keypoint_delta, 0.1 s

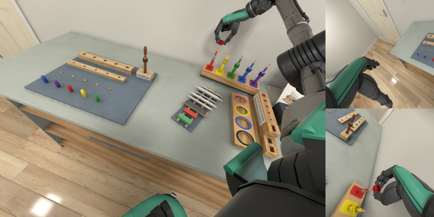R 311 220 646, 7 99 12, -85 0 53, 15, tips 15 30 124, 24 61 125, 6 60 125, -10 43 56, -22 42 51. L -453 -75 98, 0 100 0, 76 0 -65, 96, tips 15 12 123, 21 -106 124, 4 -106 125, -13 -107 122, -28 -104 102. Base. Head -32 39. Camera 1215, 9 76 65, 99 -11 0

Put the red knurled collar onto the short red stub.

R500505499487501506513501490t500509498i499496499m500495498r500500500l500500500 L500500500 B500500500 E500500
